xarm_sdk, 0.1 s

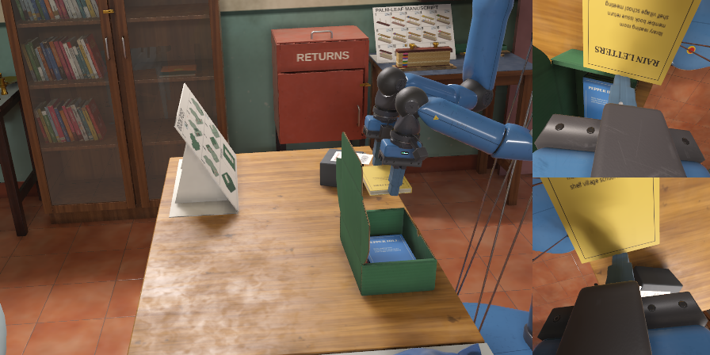R 427 -89 126, 14 1 -99, 99 -8 14, 0. L 439 88 126, 14 -3 -99, -99 7 -14, 0. Base. Camera 907 1427 788, -10 -91 -41, -99 13 -4
right.set_servo_cartesian([426.8, -89.2, 126.3, 172.0, -1.1, 85.7])
right.set_gripper_position(0)
left.set_servo_cartesian([439.0, 88.5, 126.1, -171.9, -1.1, -93.9])
left.set_gripper_position(0)
base.move(0.0, 0.0, 0.0)

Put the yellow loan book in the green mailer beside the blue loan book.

right.set_servo_cartesian([427.9, -83.7, 127.7, 171.8, -2.6, 86.0])
right.set_gripper_position(1)
left.set_servo_cartesian([439.4, 81.9, 127.1, -171.9, -2.3, -94.4])
base.move(-1.1, 0.7, 1.6)
